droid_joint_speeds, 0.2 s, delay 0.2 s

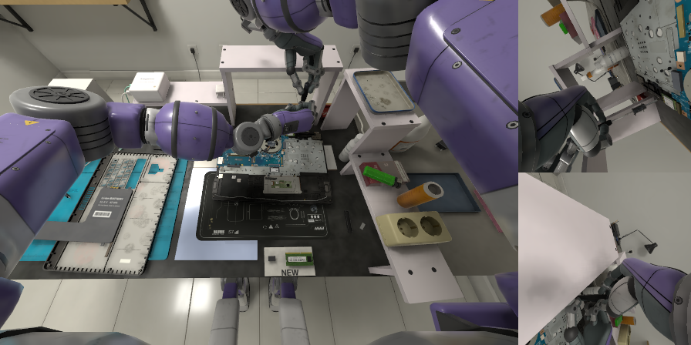R joints 128 -4 -124 42 94 -116 96, 560 -118 203, -53 -20 -83, 34 -94 1, 7, tips 16 37 123, 23 59 124, 7 59 125, -10 43 56. L joints 100 23 -108 98 -50 -32 41, 564 -126 142, 94 -29 -15, 29 96 -5, 0, tips 17 -36 107, 18 -56 109, 7 -44 74, -10 -40 66. Torso joints 382. Base. Head 0 63. Camera 164 0 501, 46 0 -89, 0 -100 0

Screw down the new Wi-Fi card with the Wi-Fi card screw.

[0.00, 0.00, 0.00, -0.01, 0.00, 0.00, 0.00, 1.00, 0.000, 0.000, 0.000, 0.000, 0.000, 0.000, 0.000, 0.000, 0.000, 0.000, 0.000, 0.000, 0.00, 0.00, 0.00, 0.00, 0.00, 0.00, 0.00, 1.00, 0.000, -0.008, 0.000, 0.000, 0.000, 0.000, 0.000, 0.000, -0.014, 0.000, 0.000, -0.005, 0.000, 0.000, 0.000, 0.00, 0.00, 0.00]
